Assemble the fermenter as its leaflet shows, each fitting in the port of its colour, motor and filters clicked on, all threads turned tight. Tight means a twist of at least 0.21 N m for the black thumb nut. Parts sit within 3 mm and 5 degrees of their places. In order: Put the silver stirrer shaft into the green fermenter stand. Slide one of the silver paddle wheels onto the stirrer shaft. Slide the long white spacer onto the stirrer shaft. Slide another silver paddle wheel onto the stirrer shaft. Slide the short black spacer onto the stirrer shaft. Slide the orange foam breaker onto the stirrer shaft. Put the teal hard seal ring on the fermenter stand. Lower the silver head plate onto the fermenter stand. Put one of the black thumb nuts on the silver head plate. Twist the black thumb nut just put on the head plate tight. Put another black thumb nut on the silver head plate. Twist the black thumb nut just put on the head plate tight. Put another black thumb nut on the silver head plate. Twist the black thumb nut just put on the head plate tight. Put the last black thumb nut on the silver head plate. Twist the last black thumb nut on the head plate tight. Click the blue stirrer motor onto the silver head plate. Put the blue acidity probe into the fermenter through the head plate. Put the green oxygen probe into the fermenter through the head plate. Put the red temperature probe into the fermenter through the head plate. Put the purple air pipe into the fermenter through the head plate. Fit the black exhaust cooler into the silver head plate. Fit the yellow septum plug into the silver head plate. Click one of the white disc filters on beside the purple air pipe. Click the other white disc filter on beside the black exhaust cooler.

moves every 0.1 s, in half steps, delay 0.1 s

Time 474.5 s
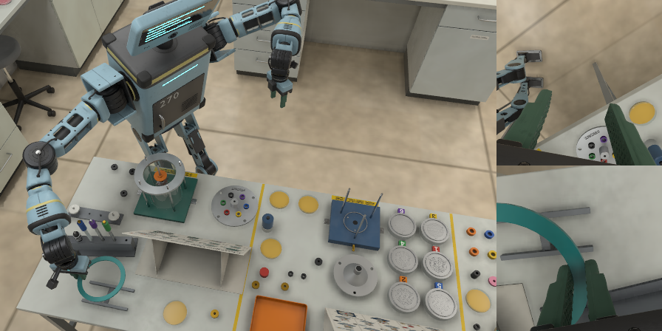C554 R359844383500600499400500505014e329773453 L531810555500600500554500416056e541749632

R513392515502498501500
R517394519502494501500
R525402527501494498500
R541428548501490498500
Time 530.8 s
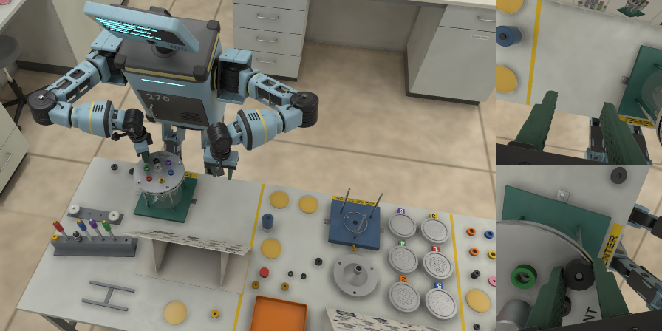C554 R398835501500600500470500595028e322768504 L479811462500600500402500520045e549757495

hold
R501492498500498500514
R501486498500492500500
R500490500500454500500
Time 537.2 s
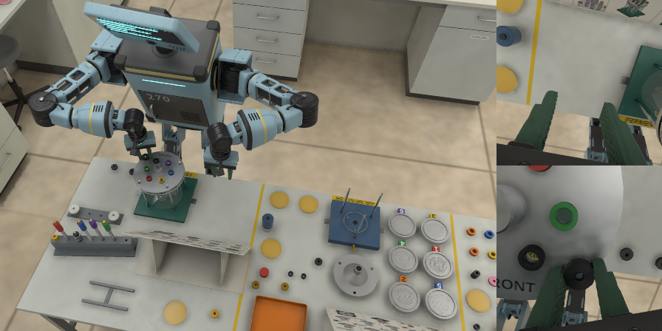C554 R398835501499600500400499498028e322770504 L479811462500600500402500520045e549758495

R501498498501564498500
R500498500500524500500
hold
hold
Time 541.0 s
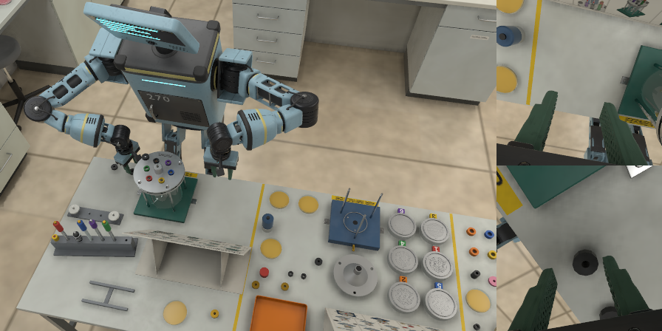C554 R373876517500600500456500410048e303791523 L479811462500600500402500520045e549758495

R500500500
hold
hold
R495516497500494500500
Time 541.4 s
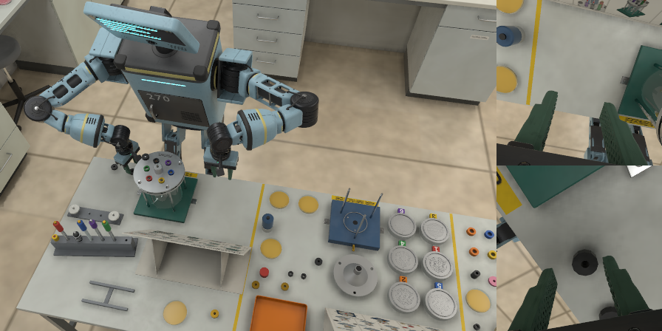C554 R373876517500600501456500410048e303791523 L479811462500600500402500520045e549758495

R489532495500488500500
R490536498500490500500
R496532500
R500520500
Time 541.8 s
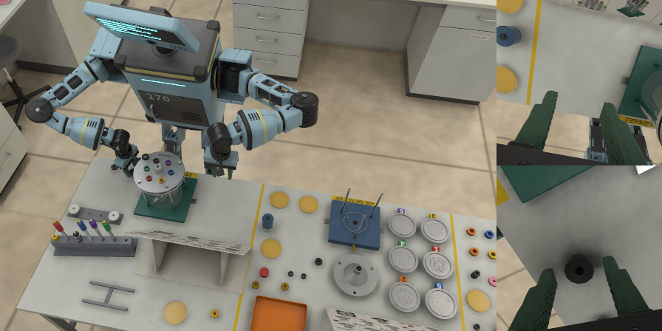C554 R371883517499600501462500408048e303794524 L479811462500600500402500520045e549758495

hold
hold
R500500500500500500460
R500500500500500500460
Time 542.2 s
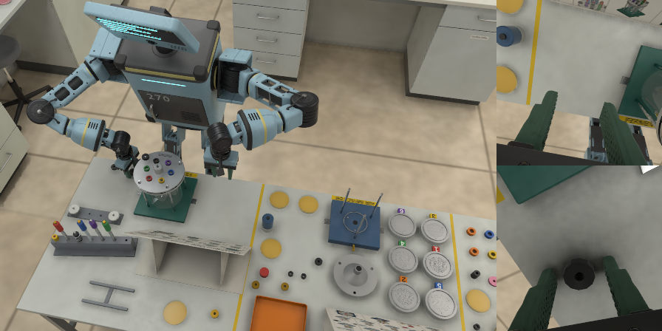C554 R371884516499600501462500408043e303794524 L479811462500600500402500520045e549757495

R500500500500500500460
R500500500500500500471
hold
hold
R501472498500498500500
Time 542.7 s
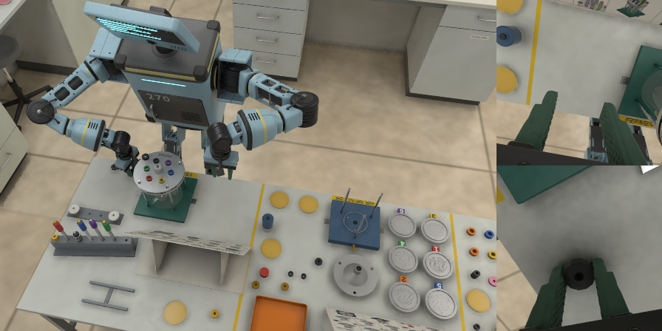C554 R371884516499600501462500408028e303794524 L479811462500600500402500520045e549758495

R504440495500496500500
R511416490500492500500
R518406486500488500500e503440479
R523400480500486500500e509432476
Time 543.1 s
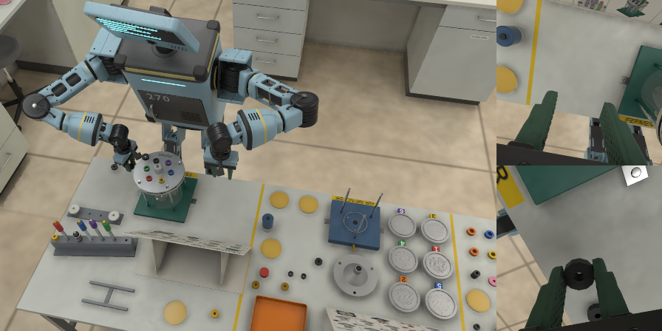C554 R373867515500600500467500405028e302784522 L479811462500600500402500520045e549758495

R524400478500484500500e515432478
R526398477500482500500
R529402476502480501500
R532404471502478501500
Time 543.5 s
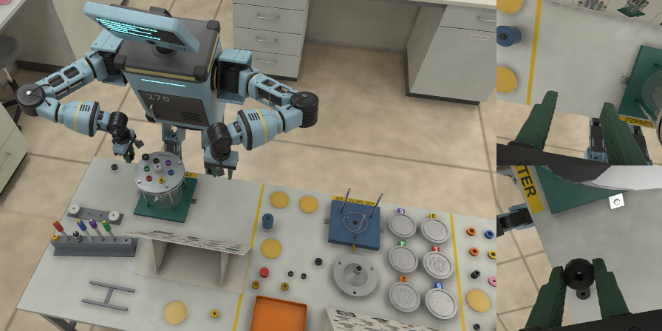C554 R378848511499600500478500402028e304773518 L479811462500600500402500520045e549758495

R536406466500476500500
R544422463500470500500
R549440457500466500500
R554460452501464498500e549474466
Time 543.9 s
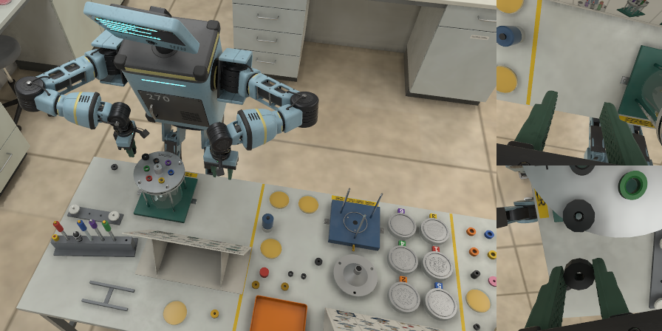C554 R388828502499600500502500400028e313759511 L479811462500600500402500520045e549758495

R554474452499464497500
R553480454498464499500
R550482455498464499500
R553486454498464499500
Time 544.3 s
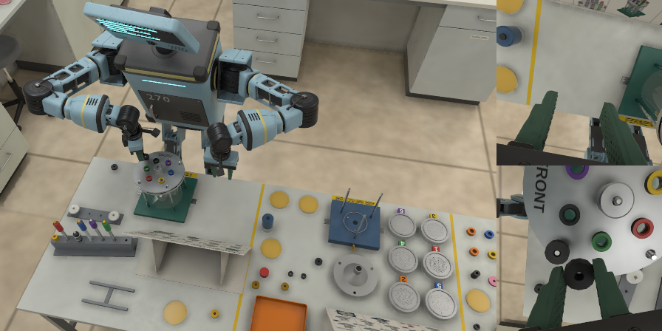C554 R398823493499600500527500404028e322757506 L479811462500600500402500520045e549758495

R553490454500464500500
R553494454500462500500
R553500454498462499500e555502477
R550504455498464499500
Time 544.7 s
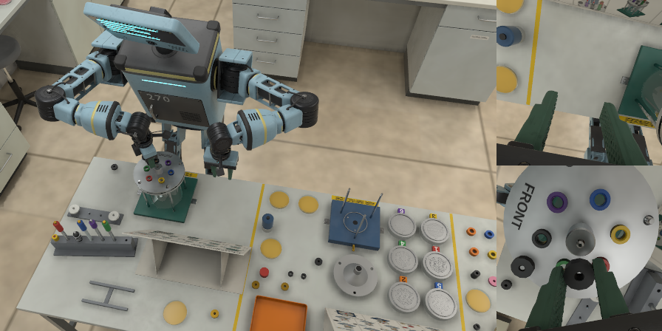C554 R411821482499600501556501417028e337758498 L479811462500600500402500520045e549758495

R550508455498464499500
R549520457498466499500
R548528459498468499500
R538526467498474499500
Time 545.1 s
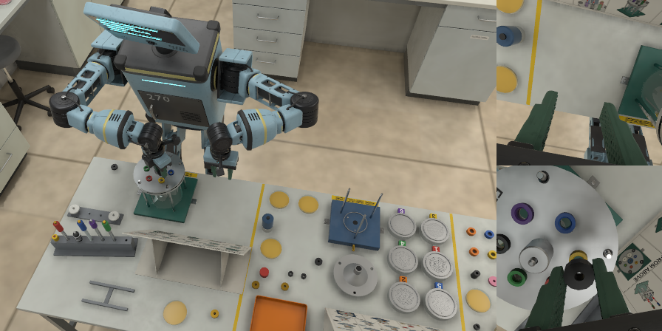C554 R422825472499600500575501434028e349762494 L479811462500600500402500520045e549758495

R526520477498482499500
R512510488498490499500
hold
R500500500
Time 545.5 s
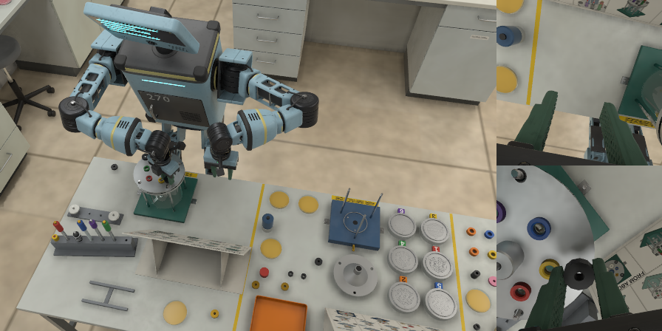C554 R425828469500600499581500441028e353765493 L479811462500600500402500520045e549758495

hold
R498502499
R494510493
R491520487501500503500
R493522488
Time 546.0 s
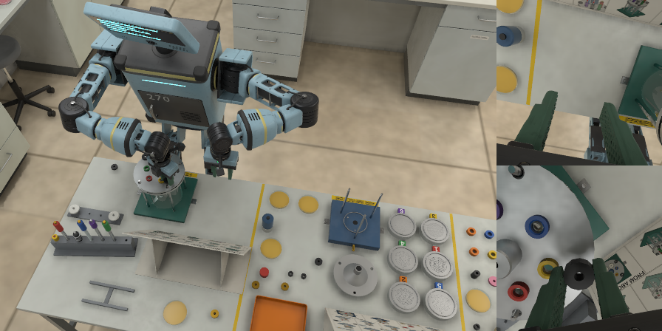C554 R424830467499600500581501441028e353766493 L479811462500600500402500520045e549758495

R496520494499500502500
R499516497e504500500
R500514500
hold
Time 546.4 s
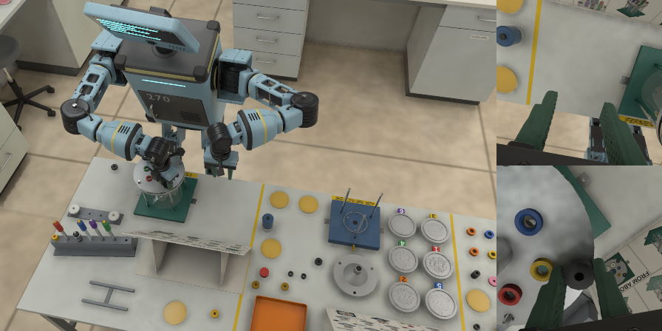C554 R424834467498600500581501441028e354767493 L479811462500600500402500520045e549757495

hold
hold
R500502500500546500500
R500500500500590500500
R500500500500606500500e503492499
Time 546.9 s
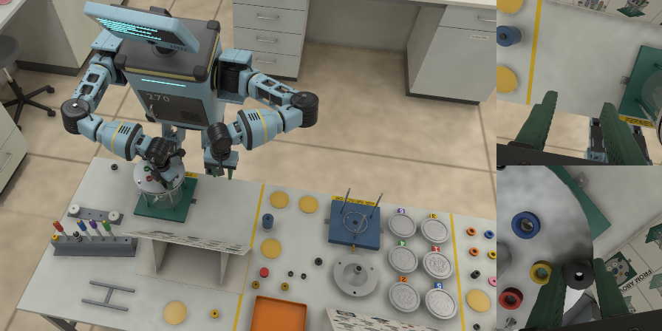C554 R424834467498600500572501431028e354767493 L479811462500600500402500520045e549758495

R500500500500610500500
R500500500499610502500
R500500500499608502500e504490502
R500500500499608502500
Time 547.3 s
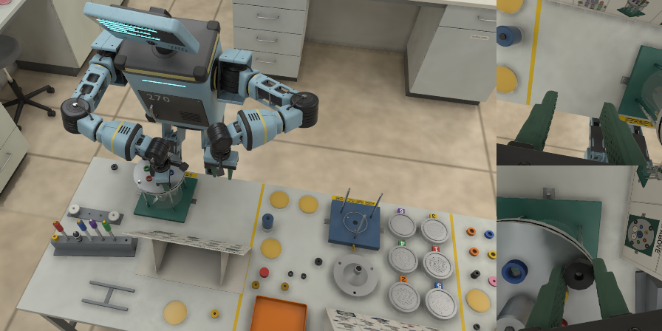C554 R424834467498600500500500400028e354766493 L479811462500600500402500520045e549758495

R500500500499608502500e504488502
R500500500499608502500
R500500500499608502500e504488500
R500500500499608502500
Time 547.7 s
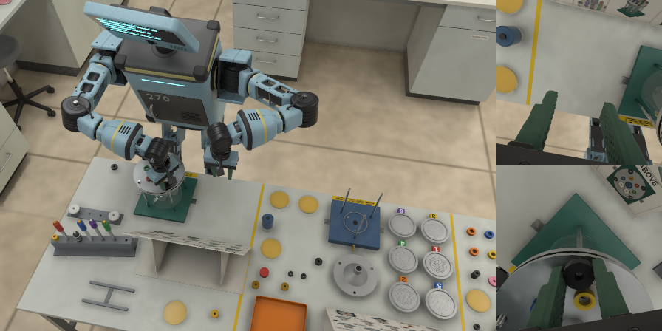C554 R424834467499600501427500432028e354764493 L479811462500600500402500520045e549758495

R501500498498608504500e505486503
R501500498498608504500
R501500498499608502500e505484503
R501500498499610502500
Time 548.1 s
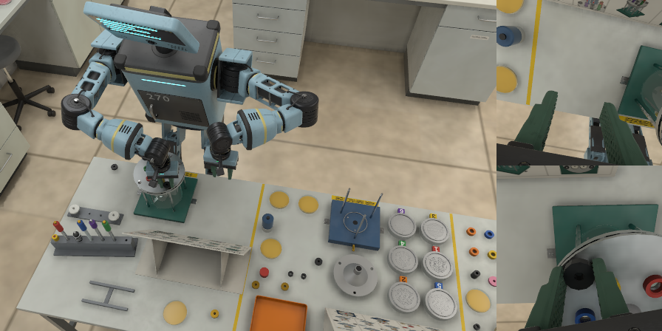C554 R424834467499600501401499517028e355761494 L479811462500600500402500520045e549757495

R501500498499608502500
R501500498499610502500e505482503
R501498498499608502500
R501498498499608502500
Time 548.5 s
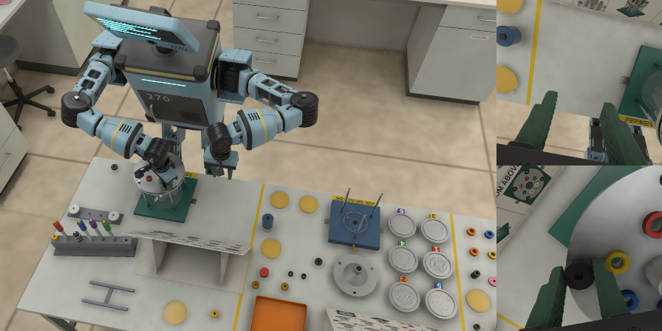C554 R424834467499600501445499584028e356758494 L479811462500600500402500520045e549758495

R501498498499602502500e507480503
R501498498499562502500
R501498498499522502500
hold
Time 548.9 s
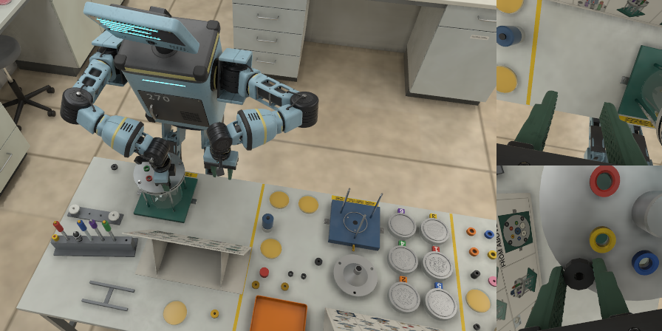C554 R424834467499600500499500600028e357755494 L479811462500600500402500520045e549758495

hold
R501494498498500499514
R500492500500492500500
R500492500500456500500
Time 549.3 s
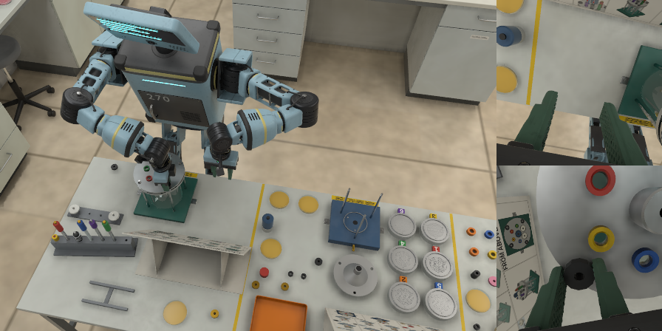C554 R424833466500600500501500600038e357755494 L479811462500600500402500520045e549758495

R499498502500416500500
R500500500500398500500e495514497
R500500500500392500500
R500502500500392500500e496514498
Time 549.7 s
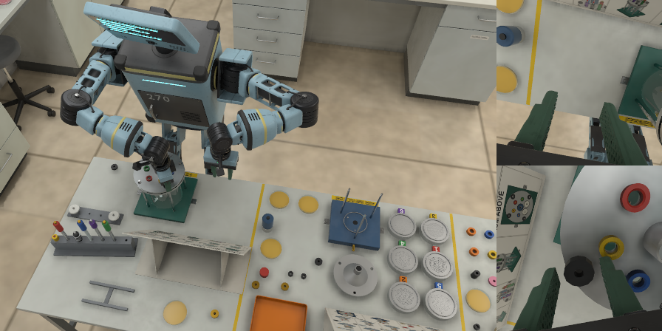C554 R424832467499600500442500582042e355758494 L479811462500600500402500520045e549758495

R500502500502392501500
R500500500502392501500
R499500502501394498500e496512498
R498500499501394498500
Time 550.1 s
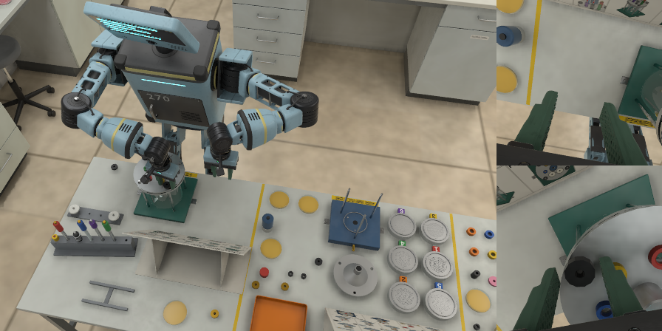C554 R424833467499600501401499515042e355761494 L479811462500600500402500520045e549758495

R498500499500392500500
R500502500500394500500e501508498
R502500501500394500500
R500500500500394500500
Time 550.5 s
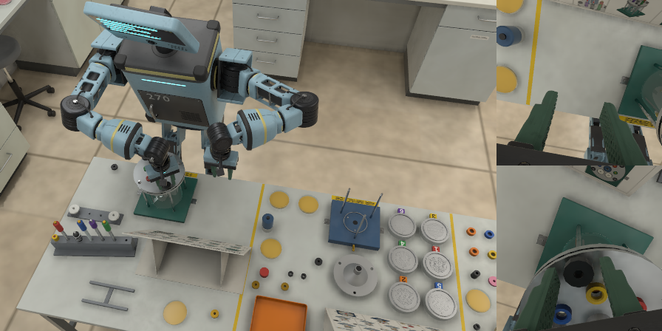C554 R424833467499600501421499439042e354763493 L479811462500600500402500520045e549758495

R499500502500394500500e498508499
R500500500500394500500
R500500500500392500500
R500500500502394501500e500506500
